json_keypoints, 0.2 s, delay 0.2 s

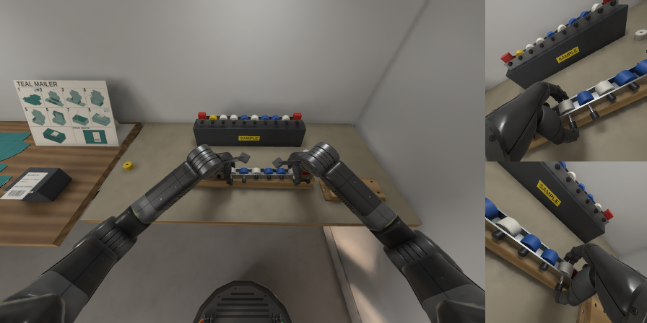R 501 -198 68, 0 -7 -100, 100 0 0, 59, tips 15 9 124, 24 82 125, 6 83 125, -10 40 66, -22 39 60. L 504 43 68, 1 -21 -98, -100 0 -1, 59, tips 15 -9 124, 23 -83 125, 6 -83 125, -10 -40 66, -21 -39 59. Base. Head 0 45. Camera 92 -1 585, 68 0 -73, 0 -100 0
{"right": {"points": [501.3, -189.0, 187.9, 462.1, -197.6, 68.2, 540.7, -197.6, 68.2], "thumb": [15.0, 8.8, 124.4], "index": [23.7, 82.5, 125.3], "middle": [6.0, 82.5, 125.3], "ring": [-10.0, 40.2, 66.2], "little": [-21.7, 39.0, 59.5]}, "left": {"points": [503.1, 68.3, 185.0, 465.0, 43.3, 67.2, 543.6, 43.7, 67.9], "thumb": [15.0, -9.4, 124.4], "index": [23.3, -82.9, 125.3], "middle": [6.2, -83.2, 125.3], "ring": [-9.9, -40.2, 66.0], "little": [-21.5, -38.8, 59.4]}, "base": [0.0, 0.0, 0.000], "head": [-0.001, 0.783]}

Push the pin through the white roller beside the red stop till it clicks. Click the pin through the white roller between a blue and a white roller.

{"right": {"points": [508.0, -188.6, 188.6, 489.4, -197.0, 68.9, 526.6, -197.3, 68.9], "thumb": [17.8, 43.4, 117.3], "index": [22.5, 66.6, 123.4], "middle": [6.0, 68.5, 121.9], "ring": [-10.0, 40.2, 63.2], "little": [-20.7, 39.0, 57.5]}, "left": {"points": [511.6, 68.3, 186.7, 499.0, 43.8, 69.2, 523.4, 43.5, 69.2], "thumb": [18.5, -51.5, 112.9], "index": [22.5, -62.7, 121.8], "middle": [5.7, -63.2, 120.0], "ring": [-9.9, -40.2, 63.0], "little": [-20.5, -38.8, 56.8]}, "base": [-0.1, 0.1, 0.000]}
